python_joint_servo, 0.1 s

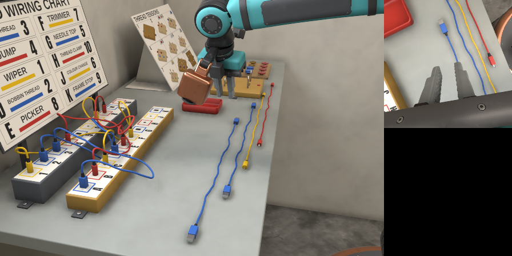R joints 2 -7 108 -21 82 -80, 565 -98 127, -6 -35 -93, -99 15 0, 22. Base. Camera 359 843 455, 28 -87 -41, -95 -31 0
arm.servo_j([0.037, -0.129, 1.887, -0.365, 1.438, -1.402])
arm.gripper.move(0.022)
base.move(0.000, 0.000, 0.000)

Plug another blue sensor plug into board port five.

arm.servo_j([0.075, -0.164, 2.022, -0.524, 1.274, -1.508])
